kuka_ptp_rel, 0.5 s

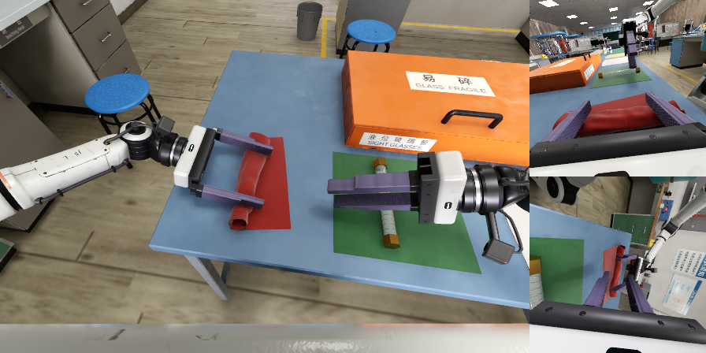R joints 16 80 -39 127 -49 33 -165, 362 -128 91, 22 88 -42, 6 42 91, 39. L joints 53 40 -75 82 -35 55 -97, 446 5 33, -14 -96 -26, -99 14 0, 128. Torso joints 301. Base. Head 0 55. Camera 141 0 459, 57 0 -82, 0 -100 0

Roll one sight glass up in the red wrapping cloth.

L: PTP_REL {A1 0.10, A2 -1.90, A3 -0.55, A4 0.84, A5 -1.15, A6 -2.51, A7 1.40}
L: GRIP(128.0)
